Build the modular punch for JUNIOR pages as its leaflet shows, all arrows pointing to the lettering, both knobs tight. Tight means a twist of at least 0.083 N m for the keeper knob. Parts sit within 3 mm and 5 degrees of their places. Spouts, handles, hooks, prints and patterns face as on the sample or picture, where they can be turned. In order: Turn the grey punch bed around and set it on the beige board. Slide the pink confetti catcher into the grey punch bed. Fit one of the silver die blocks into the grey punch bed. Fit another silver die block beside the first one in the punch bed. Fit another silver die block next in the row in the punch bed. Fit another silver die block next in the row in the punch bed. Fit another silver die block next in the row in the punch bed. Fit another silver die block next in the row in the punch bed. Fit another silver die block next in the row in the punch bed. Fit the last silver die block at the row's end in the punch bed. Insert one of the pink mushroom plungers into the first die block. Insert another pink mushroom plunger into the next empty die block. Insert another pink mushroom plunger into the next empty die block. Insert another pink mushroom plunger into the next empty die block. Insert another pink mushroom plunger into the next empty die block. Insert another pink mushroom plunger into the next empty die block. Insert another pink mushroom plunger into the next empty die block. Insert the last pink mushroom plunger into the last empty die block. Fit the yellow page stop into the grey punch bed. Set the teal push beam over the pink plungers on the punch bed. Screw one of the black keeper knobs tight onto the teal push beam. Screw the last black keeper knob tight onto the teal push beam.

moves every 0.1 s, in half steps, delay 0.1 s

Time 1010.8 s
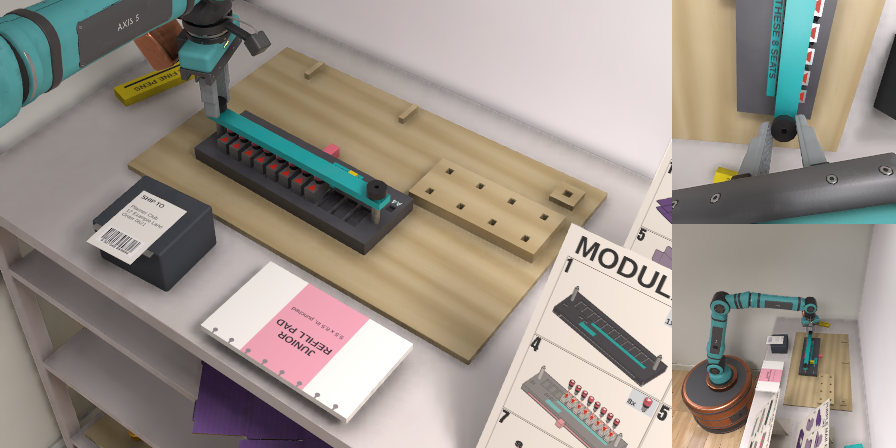C545 R458726537500600500459500409027

R499498498500618500500
R499498498500618500500
R498498499500618500500
R498498499501620498500
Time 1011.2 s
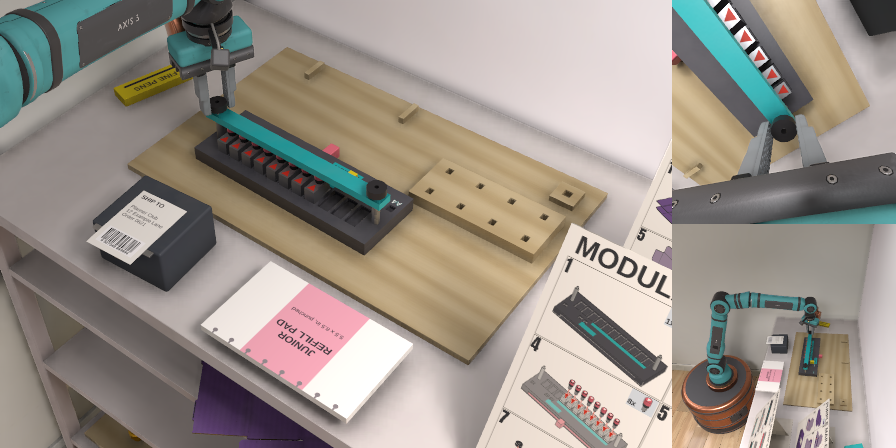C545 R458726537500600500413500452027

R499498497500620500500
R500498498500620500500
R500498498500620500500
R500496498500620498500
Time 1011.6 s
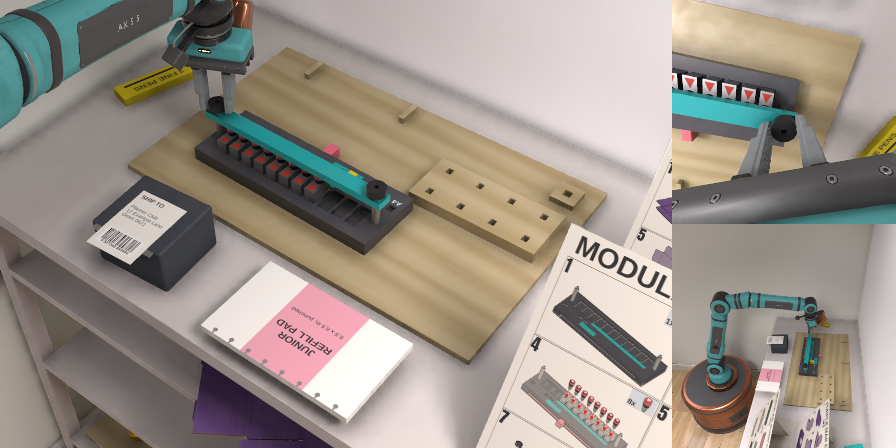C545 R458726537500600500405500533027

R499498498500618500500
R499498498500618500500
R499496499500620500500
R498496499500614500500
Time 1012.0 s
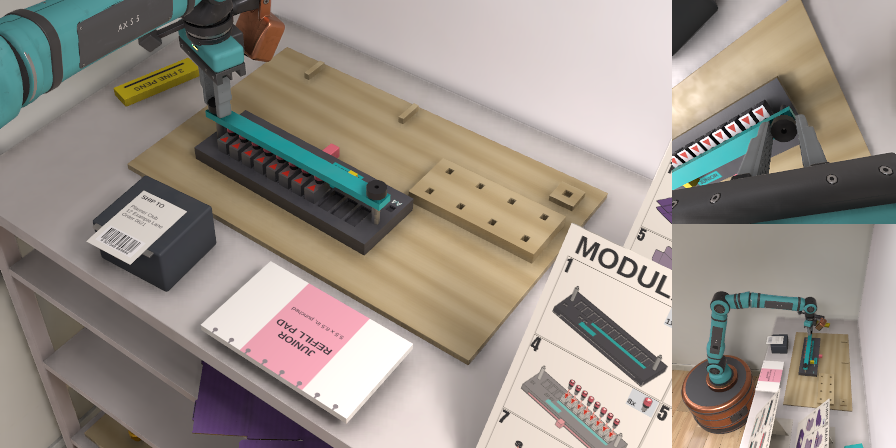C545 R458726537500600500452500588028

R500496500500578500500
R500498498500540500500
hold
hold
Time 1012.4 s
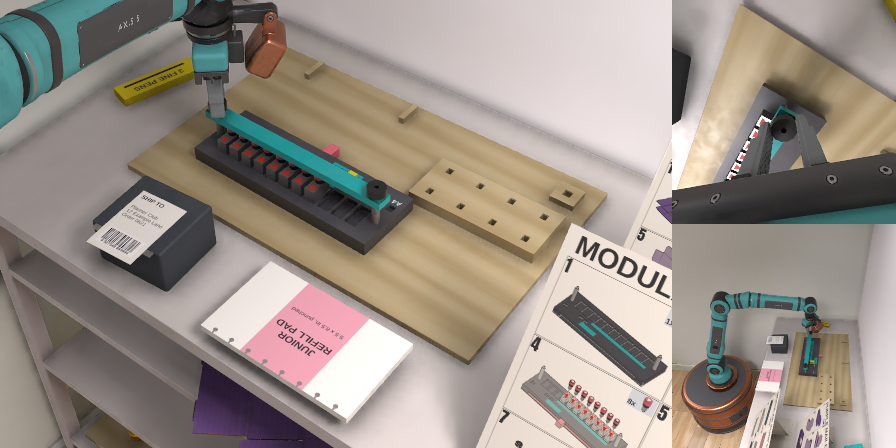C545 R459726537500600500494500600028

hold
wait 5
R500498498500530500500
R500498498500554500500
R500498498500550500500
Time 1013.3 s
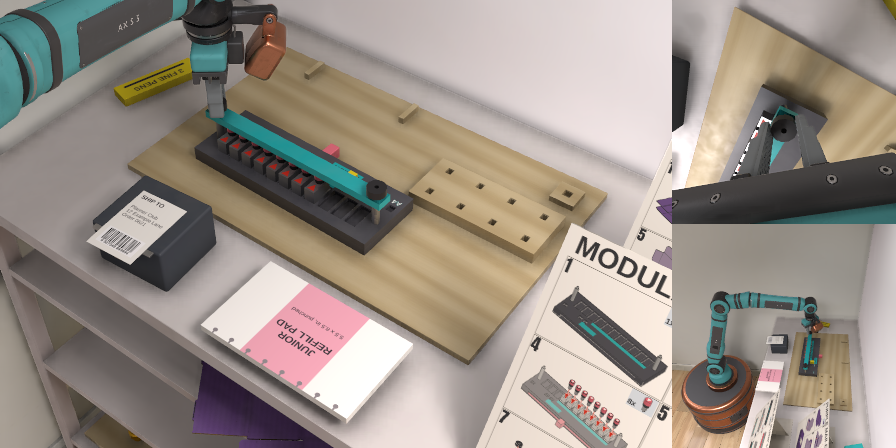C545 R459726537500600500503500600028

R498498498500528500500
hold
hold
hold
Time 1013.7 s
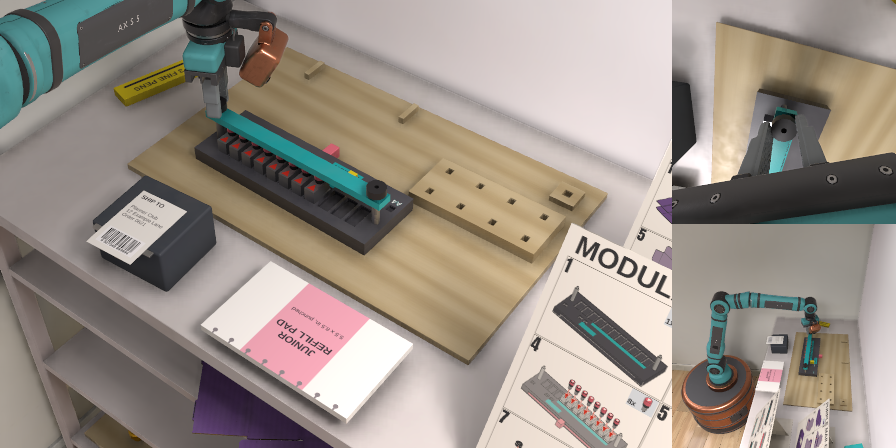C545 R459726537500600500520500598027

R500498498500502500510
hold
hold
R500492498
R500482498
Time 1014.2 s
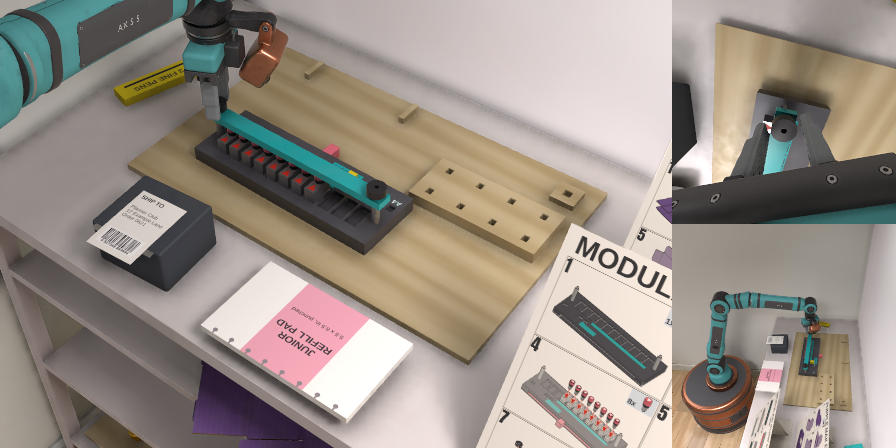C545 R459726537500600500520500598037

R500470498
R499458496
R507436492
R518414486500500500540
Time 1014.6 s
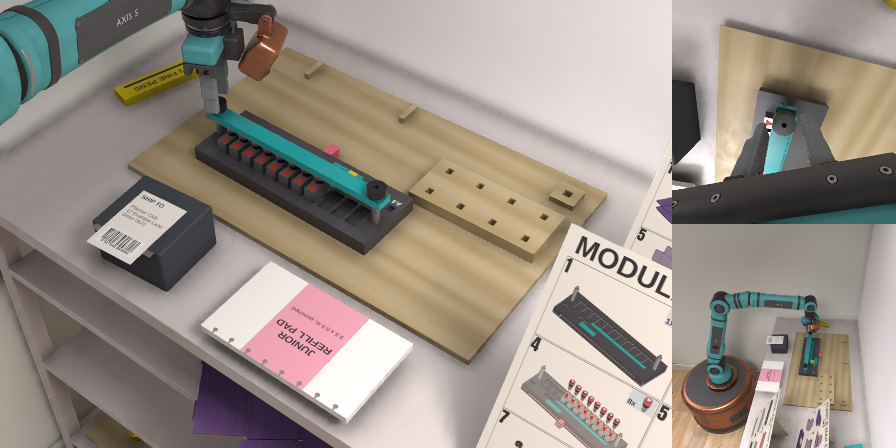C545 R459722537500600500521500598037

R539402471500500500540
R559400459500500500538
R573412450
R575426447
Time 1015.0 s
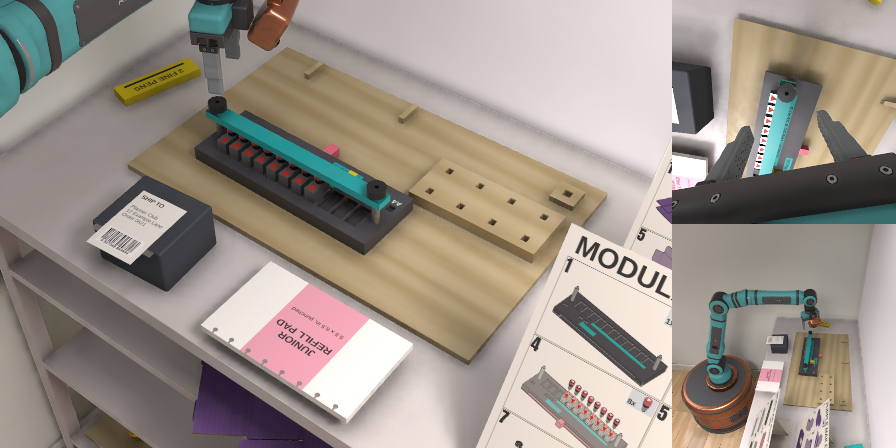C545 R463708534500600500521500598074

R560452457
R540474469
R521490485
hold
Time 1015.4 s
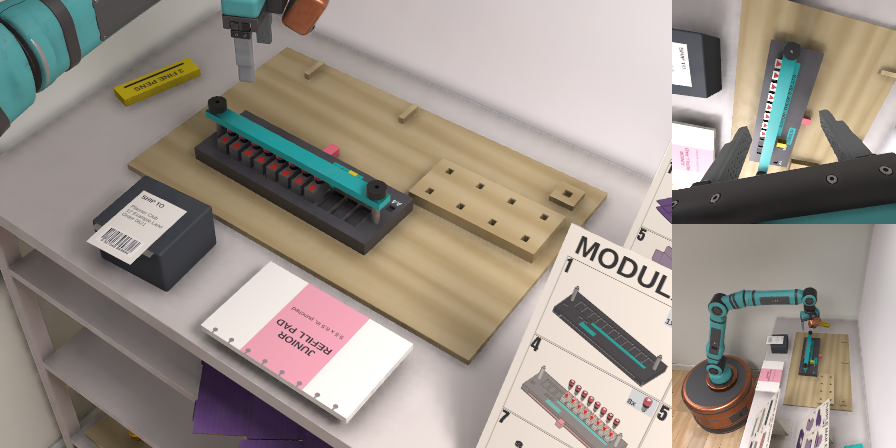C545 R476696526499600500521500598079

hold
hold
hold
hold
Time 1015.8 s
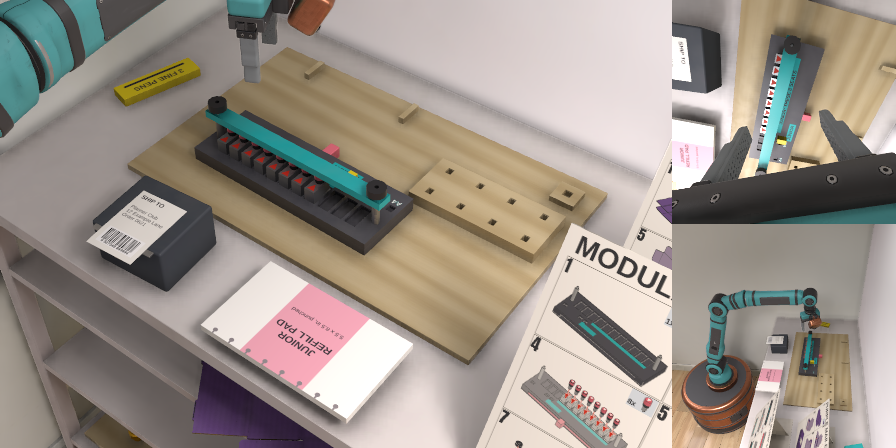C545 R477696525500600500521500598079

hold
hold
hold
hold
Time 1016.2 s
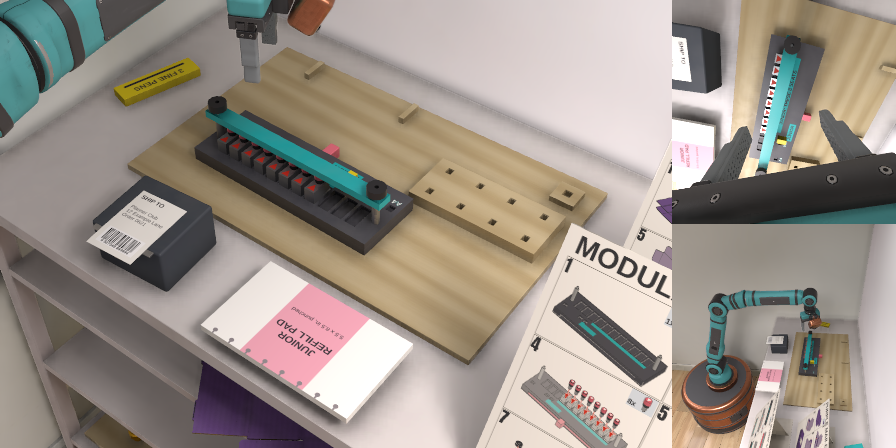C545 R477696525500600500521500598079

hold
hold
hold
hold
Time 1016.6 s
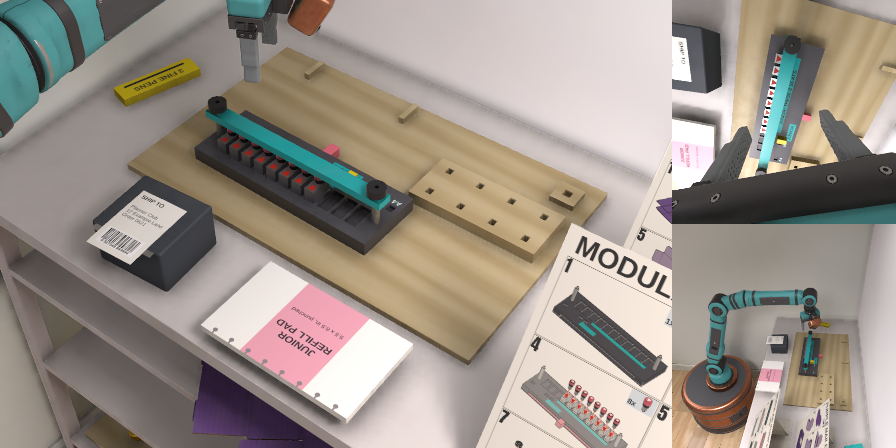C545 R477696525500600500521500598079

done
